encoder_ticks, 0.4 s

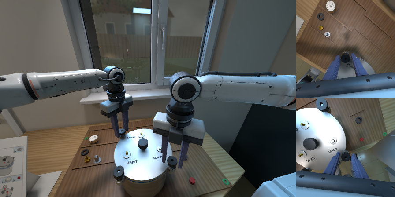R joints 112 34 -94 113 110 -91 -75, 375 -107 188, 0 0 -100, -43 -90 0, 42. L joints 110 17 -102 72 -70 90 104, 530 86 187, 0 0 -100, 78 -63 0, 42. Torso joints 361. Base. Camera 162 -8 515, 91 -7 -41, -8 -100 0
3323,2432,984,3337,3303,1012,1191,42,3305,2244,885,2872,1253,3076,3231,42,361,0,0,2048

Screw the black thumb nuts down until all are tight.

3270,2435,1045,3341,3273,970,665,42,3326,2239,849,2871,1283,3057,3437,19,360,0,0,2048
